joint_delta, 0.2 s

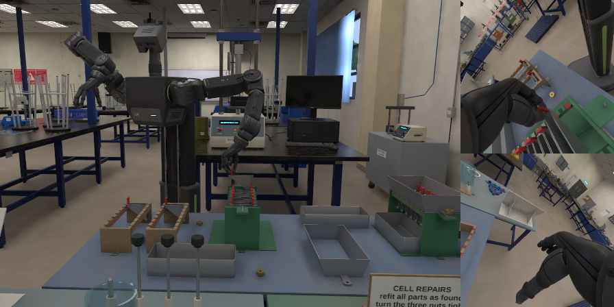R joints 143 23 -116 127 -89 66 -80, 410 -25 496, 0 0 -100, 100 0 0, 81, tips 13 -10 103, 18 89 104, 3 90 105, -11 90 102, -24 88 86. L joints 70 131 -110 112 127 -52 -106, 138 503 237, -2 13 -99, -48 87 13, 1, tips 12 -31 104, 20 -45 105, 4 -44 106, -8 -34 48, -18 -34 43. Torso joints 912. Base. Camera 1379 1298 562, -83 -53 -17, -54 84 1

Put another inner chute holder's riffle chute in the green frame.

L538455425450501533456499t501483493i498508497m500508496r500500501l500500500 B500500500
